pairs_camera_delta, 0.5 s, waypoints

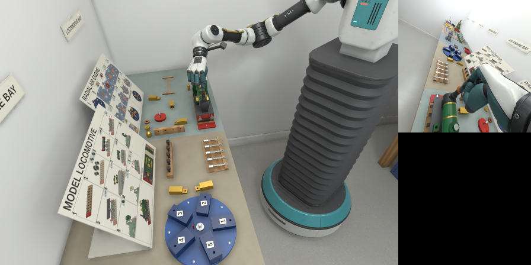R 14 -190 989, 8 92 38, -25 39 -88, 0, tips 21 44 81, 17 47 124, 6 44 75, -10 40 66, -22 39 60. Base. Camera 1553, -8 -73 -67

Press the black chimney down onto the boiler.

position x=+0 y=+1 z=-3 index index_x=+0 index_y=+1 index_z=+0 middle middle_x=+0 middle_y=+0 middle_z=+0 ring ring_x=+0 ring_y=+0 ring_z=+0 little little_x=+0 little_y=+0 little_z=+0 | base forward=+0 left=+0 turn_left=+0.0
